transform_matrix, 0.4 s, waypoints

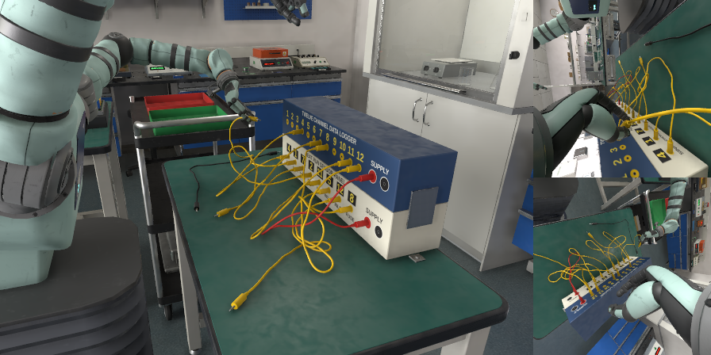R 504 -97 452, 45 -38 -80, 0 90 -43, 9, tips 13 24 104, 13 54 105, 5 37 63. L 541 324 174, 57 -29 -77, 41 91 -4, 0, tips 4 -29 103, 14 -47 105, 5 -38 53. Base. Camera 218 -733 458, 31 87 -39, 94 -34 -1
right matrix: -0.891 -0.001 0.454 0.504 -0.197 0.902 -0.384 -0.097 -0.409 -0.432 -0.804 0.452; gripper: 0.009; thumb: 0.013 0.024 0.104; index: 0.013 0.054 0.105; middle: 0.005 0.037 0.063
left matrix: -0.709 0.412 0.572 0.541 0.292 0.910 -0.294 0.324 -0.642 -0.042 -0.766 0.174; gripper: 0.000; thumb: 0.004 -0.029 0.103; index: 0.014 -0.047 0.105; middle: 0.005 -0.038 0.053
base: 0.000 0.000 0.000

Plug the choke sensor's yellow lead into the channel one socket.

right matrix: -0.890 -0.001 0.455 0.504 -0.197 0.902 -0.384 -0.098 -0.410 -0.431 -0.803 0.452; index: 0.012 0.055 0.105
left matrix: -0.762 0.129 0.635 0.574 0.069 0.991 -0.118 0.316 -0.644 -0.046 -0.763 0.169; thumb: 0.014 -0.047 0.099; index: 0.017 -0.030 0.099
